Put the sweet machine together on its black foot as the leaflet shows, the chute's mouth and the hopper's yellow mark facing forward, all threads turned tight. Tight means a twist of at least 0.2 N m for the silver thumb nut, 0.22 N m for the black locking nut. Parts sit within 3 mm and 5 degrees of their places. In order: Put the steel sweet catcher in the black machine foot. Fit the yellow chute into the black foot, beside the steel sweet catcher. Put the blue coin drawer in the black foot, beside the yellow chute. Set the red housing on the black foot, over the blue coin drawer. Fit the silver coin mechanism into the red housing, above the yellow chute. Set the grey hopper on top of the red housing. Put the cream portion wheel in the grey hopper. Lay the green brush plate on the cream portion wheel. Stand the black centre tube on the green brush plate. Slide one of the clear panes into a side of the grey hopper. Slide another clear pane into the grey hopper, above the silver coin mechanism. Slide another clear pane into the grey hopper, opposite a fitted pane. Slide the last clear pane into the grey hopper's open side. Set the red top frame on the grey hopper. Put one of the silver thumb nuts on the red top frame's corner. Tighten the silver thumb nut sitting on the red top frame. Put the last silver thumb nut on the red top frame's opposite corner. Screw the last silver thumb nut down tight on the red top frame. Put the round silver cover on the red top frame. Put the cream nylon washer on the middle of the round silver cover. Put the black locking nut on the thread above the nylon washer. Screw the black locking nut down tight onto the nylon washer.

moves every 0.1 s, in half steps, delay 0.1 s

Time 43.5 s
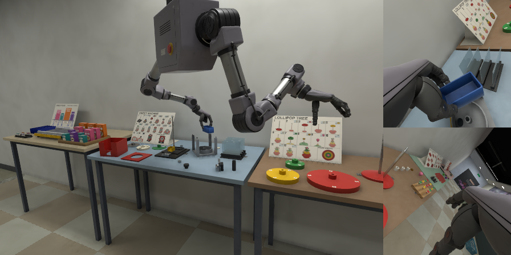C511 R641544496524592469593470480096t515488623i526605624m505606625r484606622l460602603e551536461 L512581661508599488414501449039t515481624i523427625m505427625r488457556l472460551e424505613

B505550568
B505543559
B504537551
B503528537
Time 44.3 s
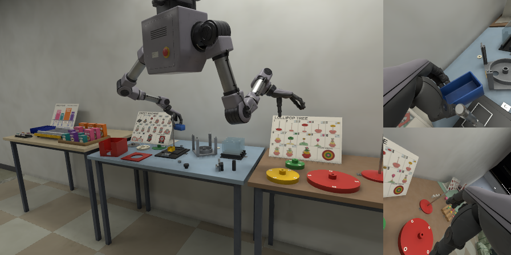C511 R630543549530592475595469501096t515488623i526605624m505606625r484606622l460602603e550536496 L468582682510599490427500432039t516481624i523427625m505427625r488457556l472460551e392505616

hold
hold
hold
L482528502500490500500
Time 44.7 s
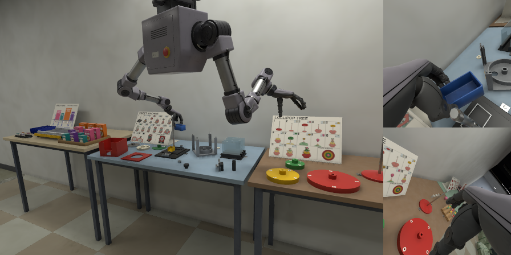C511 R629544550530592475595470501096t515488623i526605624m505606625r484606622l460602603e550536495 L468582683510599490427501431039t516481624i523427625m505427625r488457556l472460551e393505616

L463560505500476500500
L451590508500466502500
L452602510500462500500
L462600501500464500500
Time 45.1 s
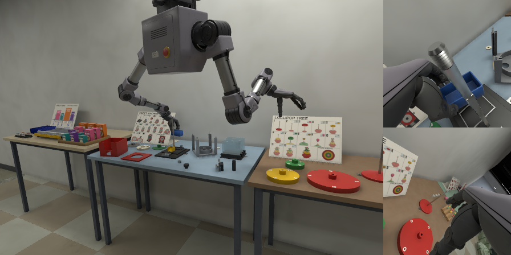C511 R629543550530592475595469501096t515488623i526605624m505606625r484606622l460602603e550536495 L459598685512599492443500418039t516481624i523427625m505427625r488457556l472460551e398516607

L476592487502470500500
L500566472502482502500
L517538462
L517514476
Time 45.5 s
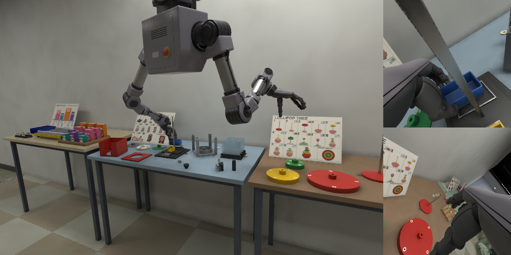C511 R630543550530592475595469501096t515488623i526605624m505606625r484606622l460602603e550536495 L458612679512599493455500410039t516481624i523427625m505427625r488457556l472460551e407525599

L507504491
hold
hold
hold
hold
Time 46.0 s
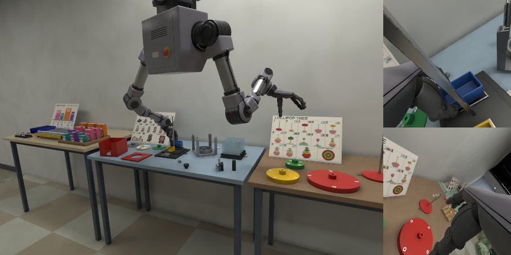C511 R629544550530592475595470501096t515488623i526605624m505606625r484606622l460602603e550536495 L459613678512599494455500410039t516481624i523427625m505427625r488457556l472460551e408526597

hold
L500502502
L500508502500500498500
L502510502
L502510500498502498500t503467489
L500512500
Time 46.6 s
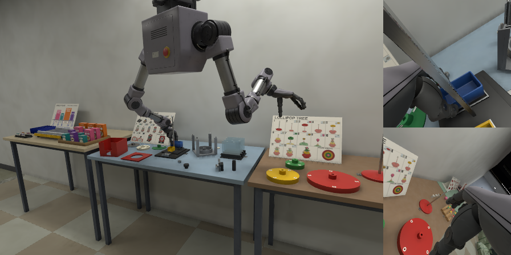C511 R629543550530592475595469501096t515488623i526605624m505606625r484606622l460602603e550536495 L459615679513599493455500411039t516481624i523427625m505427625r488457556l472460551e409526598

L500512502498502498500
L502512500
L500510502
L500510500
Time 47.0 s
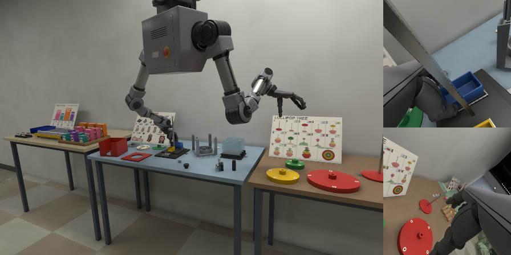C511 R629544550530592475595469501096t515488623i526605624m505606625r484606622l460602603e550536495 L459617679514599493454500411039t515480624i523427625m505427625r488457556l472460551e411527599

L500510500
L500508500
L500504500
L500500500
hold
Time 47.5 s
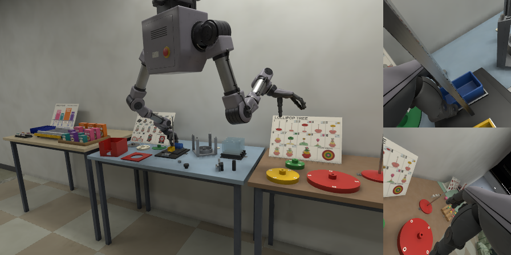C511 R629544550530592475595470501096t515488623i526605624m505606625r484606622l460602603e550536495 L460618679514599493454500411039t515481624i523427625m505427625r488457556l472460551e412527599

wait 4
L500500498t501480495i499510498m500510497
Lt500496500i500502500m500502500
Lt500501500i500499500m500499500
hold
Li500499500m500499500
Lt501500500i500499500m500499500
Lt500503500i500496500m500496500
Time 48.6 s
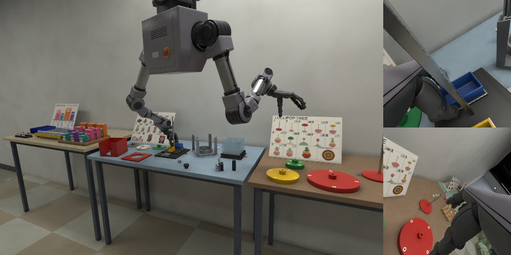C511 R629544550530592475595470501096t515488623i526605624m505606625r484606622l460602603e550536495 L460618679514599493454500411044t516483624i523424626m505424626r488457556l472460551e412527599

Lt500507500i501492500m500492500r500502504l500502503
Li501494500m500494500r500503506l500501504
Lt500503500i500498500m500498500r500503507l500501504
L498490500r500501506l500501505
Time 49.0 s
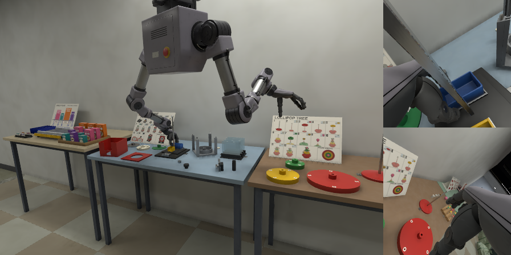C511 R629544550530592475595470501096t515488623i526605624m505606625r484606622l460602603e550536495 L460618679514599493454500411056t515489624i524418626m505418626r489460561l473461554e412527599

L492468499t500499500r500500504
L478454499r500499503l500501504
L462460499
L460476497
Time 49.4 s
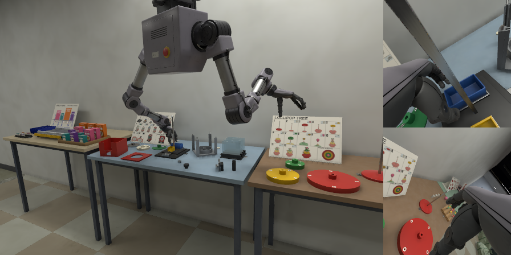C511 R629544550530592475595470501096t515488623i526605624m505606625r484606622l460602603e550536495 L454610678514599493454500411054t515488624i524419626m505419626r489460566l473462559e403522599

L476490497
hold
hold
hold
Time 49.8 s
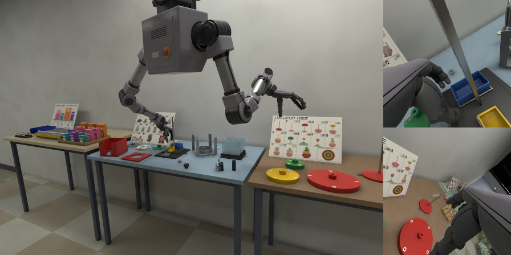C511 R629543550530592475595470501096t515488623i526605624m505606625r484606622l460602603e550536495 L452610678514599493454500411054t515488624i524419626m505419626r489460566l473462560e400520599

hold
Li500499500
Lt500504501i501494501m500497500r500501503
Lt500512501i501486501m500490501r501503519l501503510
Lt500519499i502483500m500481500r499481546l499494534
Lt500519498i501485499m500479500r496448552l494465548
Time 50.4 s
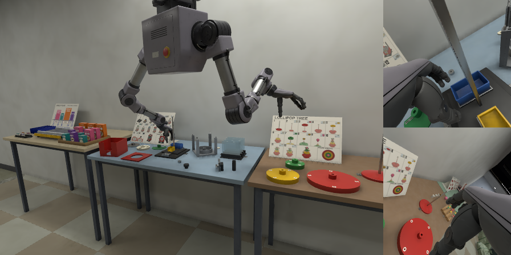C511 R629544550530592475595470501096t515488623i526605624m505606625r484606622l460602603e550536495 L452610678514599493454500411084t515503625i525403626m505405626r489455601l474463583e400520599

Li501490498m500485499r495434534l488439533
Li501494498
Ll494471497
Lr499493498l497488495
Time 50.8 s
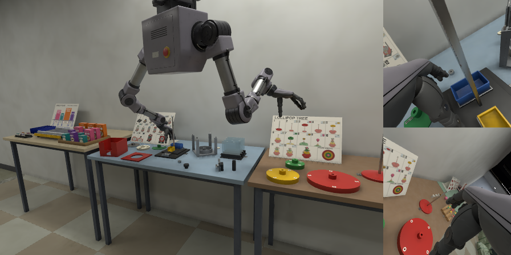C511 R629544550530592475595470501096t515488623i526605624m505606625r484606622l460602603e550536495 L452610678514599493454500411096t515512623i526397625m505394625r484397623l462405606e400520599

L491494507500496500500t500498501i500502501m500502500r500501499l503512503
L471482520502486500500t500494501i500505500m500506500r500506499l504518504
L449468536504476503500t500491501i499508500m500509500r501509500l504520504
L427456549504466503500t500489501i499510500m500511500r501510500l503514501
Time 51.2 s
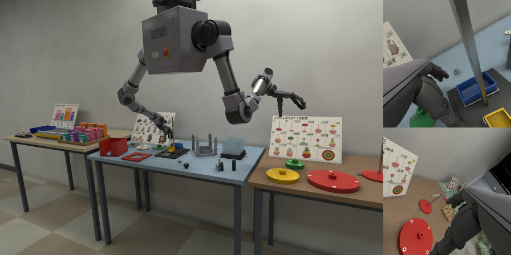C511 R629544550530592475595470501096t515488623i526605624m505606625r484606622l460602603e550536495 L444605684514599496466501406088t515506624i525405626m505401625r485403622l465422610e397517601

L410452555506458503500t500489501i499510500m500511500r501510500l502511500
L397458549508450503500t500493499i499510500m500511500r501511500l501504500
L388472536507444505500t500496499i499510500m500511500r501511500l501503500
L380486522507438507500t500495499i499510500m500511500r501511500l501503500
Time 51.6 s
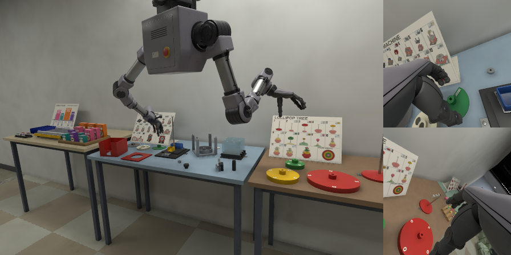C511 R629544550530592475595470501096t515488623i526605624m505606625r484606622l460602603e550536495 L422597693510599505503505400064t515496625i524417626m505415625r486416622l467429610e388506606

L380496510507436507500t500492500i499510500m500511500r501511500
L377500498507434507500t500489500i499511500m500511500r501511500
L379500486505436509500t500489500m500511500r501511500
L380500474503436508500t500489500i499506500m500505500r500505500
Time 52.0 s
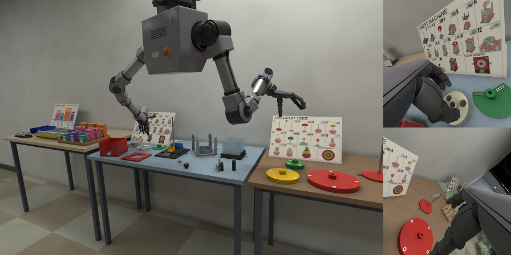C511 R629544550530592475595470501096t515488623i526605624m505606625r484606622l460602603e550536495 L399596693502599511542509410042t515485625i523428626m505427626r487428622l468432610e384501606

L382502460503436508500t500489500i500504500m500505500r500504500
L386502444501438510500t500495499i499506499m500503499
L398502432499444510500t499500500i500502500m500501500r500501500
L411502424499448508500t500499500m500501500
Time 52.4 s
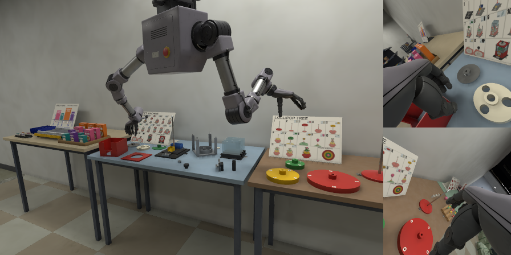C511 R629544550530592475595470501096t515488623i526605624m505606625r484606622l460602603e550536495 L372596681490599511579515440029t515477624i522434626m505432625r487432622l468432610e380497604

L423502423499456508500t500495499i500501499m500501500
L444502436497466506500t501484497i499507498m500504499
L464502455497476504500t500498500i500499500m500501500
L483502478m500499500
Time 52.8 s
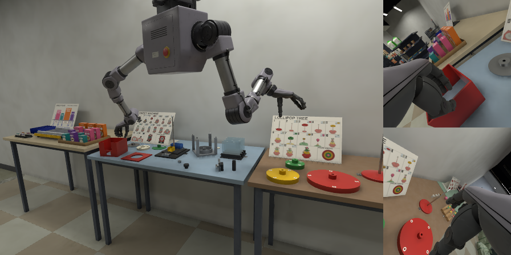C511 R629544550530592475595470501096t515488623i526605624m505606625r484606622l460602603e550536495 L362596669484598508589518458016t516467623i522437624m505434625r487432622l468432610e378493601

hold
L500500500
hold
hold
hold
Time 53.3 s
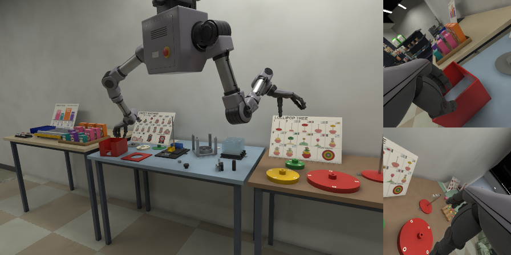C511 R629544550530592475595470501096t515488623i526605624m505606625r484606622l460602603e550536495 L361597669484598507590518459026t515473624i522433625m505432625r487432622l468432610e377493601

L498522502
L494546501
L498560498
L498560500
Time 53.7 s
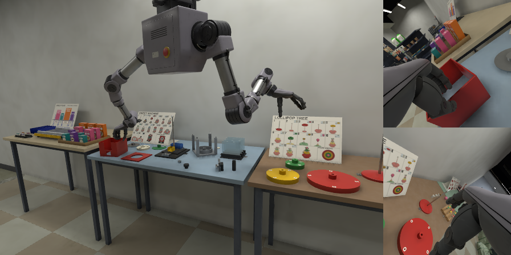C511 R629544550530592475595469501096t515488623i526605624m505606625r484606622l460602603e550536495 L360606669484598507590517459026t515473624i522433625m505432625r487432622l468432610e383503598

L500560500
L500558500
L500552500
L500544500
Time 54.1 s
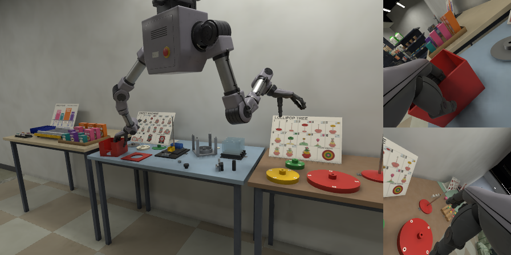C511 R629543550530592475595469501096t515488623i526605624m505606625r484606622l460602603e550536495 L360617669484599507590517459026t515473624i522433625m505432625r487432622l468432610e394516597

L502526498
hold
hold
hold
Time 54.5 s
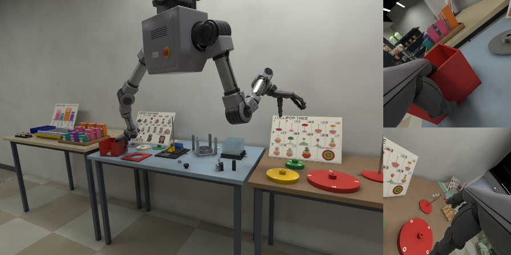C511 R629544550530592475595470501096t515488623i526605624m505606625r484606622l460602603e550536495 L361620669484598507590517459026t515473624i522433625m505432625r487432622l468432610e398519598

hold
L500502500
L500506500
L500510500
L500512500
L500512500
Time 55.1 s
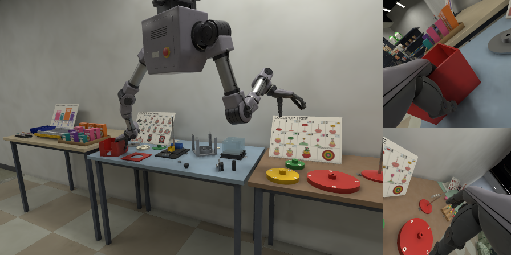C511 R629544550530592475595469501096t515488623i526605624m505606625r484606622l460602603e550536495 L360622669484598507590517459026t515473624i522433625m505432625r487432622l468432610e400520599

L502510500
L500510500
L500500500
hold
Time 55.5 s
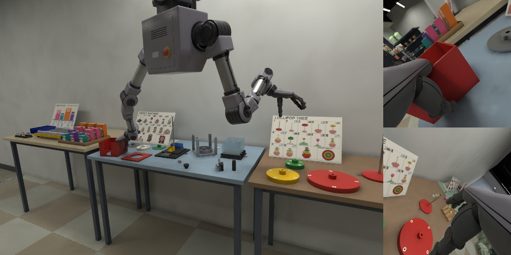C511 R629544550530592475595470501096t515488623i526605624m505606625r484606622l460602603e550536495 L360623669484598507590518459026t515473624i522433625m505432625r487432622l468432610e402521599

hold
hold
hold
hold
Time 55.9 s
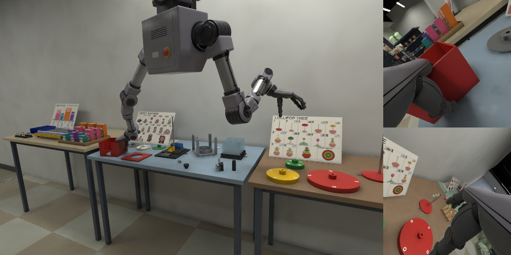C511 R629544550530592475595470501096t515488623i526605624m505606625r484606622l460602603e550536495 L361623669484598507590517459026t515473624i522433625m505432625r487432622l468432610e402521599

Li500501500r500501500l500501500
Lt500496500i500505500m500504500r500504500l501504500
Lt500495500r500505500l501505500
Li499506500m500505500r500505500l501505500
Lt500496500i499506500m500505500r500505500l501506500
Lt500496500i499506500m500505500r500505500l501506500
